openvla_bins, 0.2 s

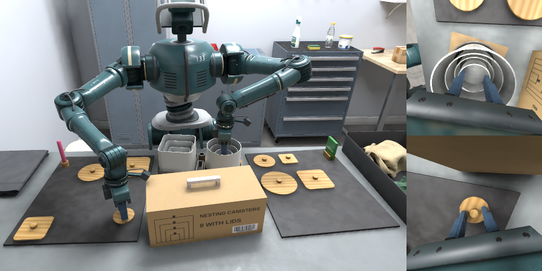R -257 244 908, -1 87 50, 43 45 -78, 34. L 81 70 1119, 0 87 50, -7 50 -86, 41. Base. Camera 696, 0 -87 -49

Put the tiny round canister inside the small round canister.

128 129 128 128 128 128 78 128 142 136 128 128 128 101 128 128 128
